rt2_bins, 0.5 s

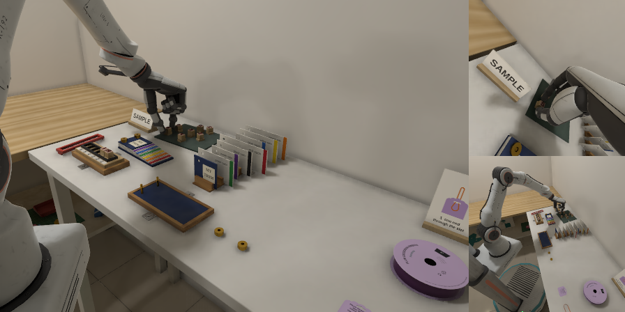R 715 -252 37, -10 -16 -98, 72 -69 4, 8, tips 30 44 177, 30 88 178, 8 57 91, -14 53 84, -30 53 77. Base. Camera -332 -272 444, 88 -17 -44, -17 -98 4

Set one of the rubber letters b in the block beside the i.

0 127 128 128 128 128 128 254 127 132 128 129 125 128 128 128 128 128 128 128 128 128 128 128 128 128
